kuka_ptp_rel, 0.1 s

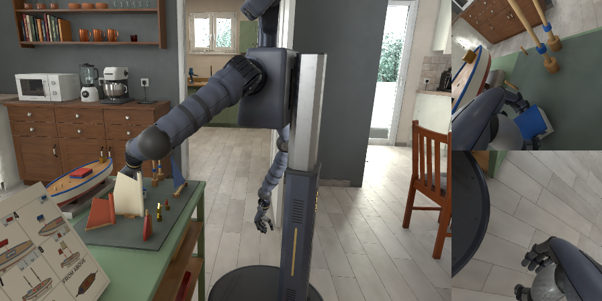R joints -14 9 -1 37 -1 -20 2, 89 -339 417, -56 -15 -81, 83 -6 -56, 31, tips 15 24 124, 21 70 125, 4 70 125, -12 70 122, -28 73 110. L joints 40 50 -68 97 51 -44 11, 505 208 788, -7 5 -100, -80 59 9, 38, tips 15 -19 124, 23 -72 125, 7 -72 125, -10 -40 64, -21 -39 57. Torso joints 747. Base. Camera -252 1135 1286, 36 -89 -27, -93 -38 1

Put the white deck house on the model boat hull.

R: GRIP(31.1)
L: PTP_REL {A1 0.48, A2 0.56, A3 0.34, A4 1.17, A5 0.38, A6 -0.97, A7 0.29}
L: GRIP(22.9)
L: SET_ring({ring_x 0.0, ring_y 0.1, ring_z -1.3})
L: SET_little({little_x 0.1, little_y -0.7, little_z -1.2})
